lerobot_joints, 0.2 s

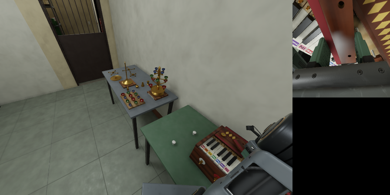R joints 56 20 110 0 50 -61, 298 -350 222, 0 0 -100, 10 -100 0, 49. Torso joints 472. Base. Camera 26 170 792, 78 4 -62, 5 -100 0
{"j1.pos": 55.7, "j2.pos": 20.0, "j3.pos": 109.7, "j4.pos": -0.2, "j5.pos": 50.1, "j6.pos": -61.3, "grip.pos": 52, "t1.pos": 472.0, "forward.pos": 0.0, "left.pos": 0.0, "turn_left.pos": 0.0}

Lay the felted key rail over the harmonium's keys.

{"j1.pos": 63.0, "j2.pos": 22.5, "j3.pos": 106.3, "j4.pos": -0.9, "j5.pos": 50.7, "j6.pos": -87.2, "grip.pos": 41, "t1.pos": 472.0, "forward.pos": 0.0, "left.pos": 0.0, "turn_left.pos": 0.0}
